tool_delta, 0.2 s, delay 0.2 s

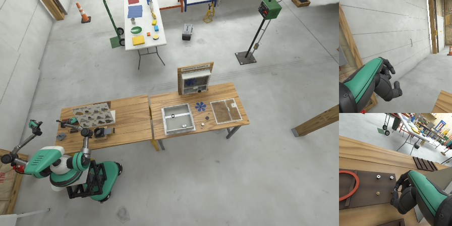R -1325 1723 769, -16 99 5, 34 1 94, 0, tips 18 35 106, 19 55 107, 6 44 65, -10 41 58, -21 40 52. L -1593 1489 684, -28 72 63, 80 54 -26, 13, tips 17 -27 106, 17 -66 108, 6 -43 74, -9 -40 66, -21 -39 60. Base. Camera 1757, -6 89 45, 100 7 0

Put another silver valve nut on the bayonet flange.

R521478398502500490501t501505498i501494497m500501498r500500500l500501499 L500500500500500500499t500500500i501500500m500500500r500500500l500500500 B500500500
